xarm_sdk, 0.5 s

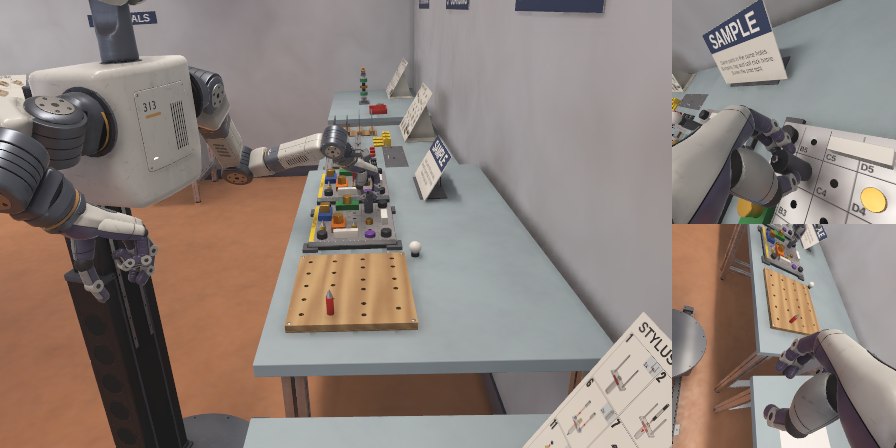R 295 -381 254, 0 1 -100, 26 97 0, 39, tips 15 20 124, 24 74 126, 6 74 125, -10 40 66, -22 39 59. L 402 531 58, 2 3 -100, -47 -88 -4, 18, tips 15 -31 124, 24 -63 125, 6 -65 125, -10 -40 61, -21 -40 55. Base. Camera 792 -872 589, -31 87 -39, 95 31 -5
right.set_servo_cartesian([295.2, -381.1, 254.4, 179.7, -0.2, 165.2])
right.set_gripper_position(349)
right.move_thumb(15.2, 19.6, 124.2)
right.move_index(24.0, 74.1, 125.6)
right.move_middle(6.5, 73.9, 125.0)
right.move_ring(-10.0, 40.2, 66.1)
right.move_little(-21.6, 39.5, 59.4)
left.set_servo_cartesian([402.5, 531.2, 57.7, -177.9, -0.5, -28.2])
left.set_gripper_position(163)
left.move_thumb(15.4, -30.9, 123.6)
left.move_index(23.8, -63.5, 125.1)
left.move_middle(5.8, -65.1, 125.0)
left.move_ring(-9.6, -40.3, 60.7)
left.move_little(-20.7, -39.9, 54.6)
base.move(0.0, 0.0, 0.0)

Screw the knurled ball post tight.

right.set_servo_cartesian([294.8, -381.3, 254.5, 179.7, -0.2, 165.2])
right.move_thumb(15.3, 19.5, 124.2)
right.move_index(23.3, 74.1, 125.7)
right.move_middle(6.6, 74.5, 124.9)
right.move_ring(-10.1, 40.2, 66.2)
right.move_little(-21.4, 39.7, 59.1)
left.set_servo_cartesian([400.6, 530.7, 57.0, -178.1, -0.2, -74.2])
left.set_gripper_position(31)
left.move_thumb(17.4, -53.5, 115.1)
left.move_index(22.1, -52.0, 121.0)
left.move_middle(5.8, -53.2, 119.9)
left.move_ring(-9.6, -41.2, 57.4)
left.move_little(-20.9, -40.2, 52.0)
